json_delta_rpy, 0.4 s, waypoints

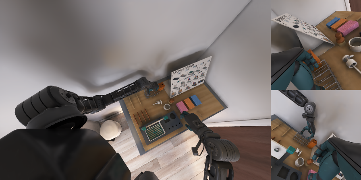R 457 -118 299, 17 -3 -99, 40 92 4, 35, tips 15 22 124, 24 71 125, 6 72 125, -10 40 66. L 528 193 112, 0 -1 -100, -96 26 0, 53, tips 15 -13 124, 23 -81 126, 6 -81 125, -10 -40 66. Base. Camera 197 45 888, 25 30 -92, 77 -64 0

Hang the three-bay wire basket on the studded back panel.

{"right": {"position": {"x": 0.0, "y": -0.1, "z": -0.2}, "thumb": {"thumb_x": -0.4, "thumb_y": -0.4, "thumb_z": 0.0}, "index": {"index_x": 0.0, "index_y": -0.1, "index_z": 0.0}, "middle": {"middle_x": 0.0, "middle_y": 0.2, "middle_z": 0.0}, "ring": {"ring_x": 0.0, "ring_y": 0.0, "ring_z": 0.1}}, "left": {"position": {"x": -1.5, "y": 0.3, "z": -51.7}, "rotation": {"roll": 0.1, "pitch": 0.1, "yaw": 0.4}, "thumb": {"thumb_x": 0.1, "thumb_y": 0.2, "thumb_z": 0.0}, "index": {"index_x": 0.0, "index_y": -0.2, "index_z": 0.0}, "middle": {"middle_x": 0.0, "middle_y": -0.4, "middle_z": 0.0}, "ring": {"ring_x": 0.0, "ring_y": -0.5, "ring_z": -0.6}}, "base": {"forward": 0.0, "left": -0.1, "turn_left": 0.0}}
